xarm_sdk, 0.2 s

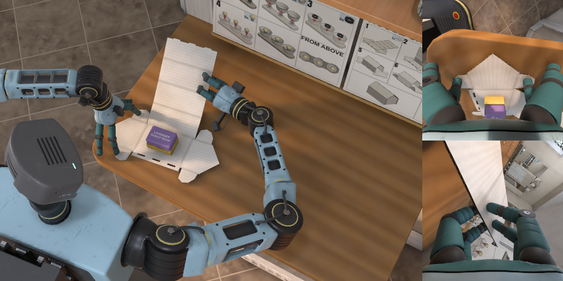R 599 -81 105, 38 91 -16, -45 33 83, 0, tips 19 -16 127, 19 -2 121, -19 5 125, -19 -9 126. L 423 99 10, -1 -23 -97, 100 -2 0, 112, tips 19 89 118, 19 -89 117, -19 -66 131, -19 66 130. Camera -254 -534 1582, 41 22 -88, 38 -92 -5
right.set_servo_cartesian([598.7, -80.6, 105.2, 100.8, 32.3, 162.9])
right.set_gripper_position(0)
right.move_thumb(18.6, -16.3, 126.6)
right.move_index(18.6, -1.9, 120.8)
right.move_middle(-18.6, 5.1, 124.8)
right.move_ring(-18.6, -9.0, 126.1)
left.set_servo_cartesian([423.2, 98.8, 9.9, -179.9, 13.3, 88.7])
left.set_gripper_position(850)
left.move_thumb(18.6, 89.5, 117.5)
left.move_index(18.6, -89.2, 117.0)
left.move_middle(-18.6, -66.3, 130.8)
left.move_ring(-18.6, 66.3, 130.4)

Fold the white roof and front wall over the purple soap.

right.set_servo_cartesian([587.6, -83.1, 114.5, 93.9, 39.9, 161.9])
right.move_thumb(18.6, -1.3, 120.6)
right.move_index(18.6, -17.9, 112.8)
right.move_middle(-18.6, -20.9, 108.8)
right.move_ring(-18.6, 21.0, 108.1)
left.set_servo_cartesian([422.8, 99.3, 4.4, -179.3, 12.7, 88.6])
left.move_thumb(18.6, 89.6, 117.3)
left.move_index(18.6, -88.7, 117.8)
left.move_middle(-18.6, -60.4, 133.0)
left.move_ring(-18.6, 59.4, 132.9)
